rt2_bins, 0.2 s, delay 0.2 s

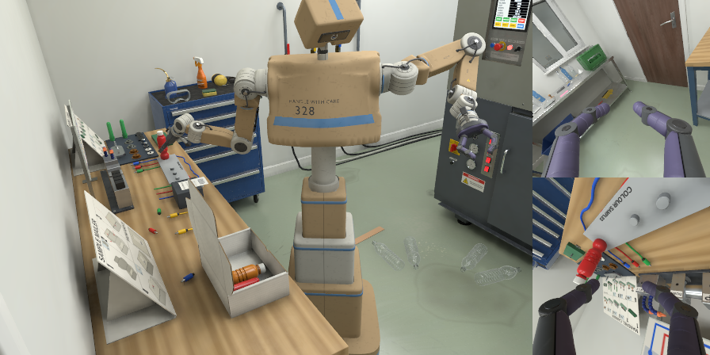R -199 -747 152, -45 -65 -62, 90 -31 -33, 60, tips 0 -39 146, 0 37 146. L 311 477 323, 96 -1 -29, -14 -89 -43, 32, tips 0 25 146, 0 -24 147. Base. Camera 1524 20 865, -88 -15 -45, -13 99 -7

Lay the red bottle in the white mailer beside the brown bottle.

0 95 118 126 108 110 111 134 128 128 128 128 128 128 128 128 128 128 128 128 190 128 128 128 128 128 128 128 128 128
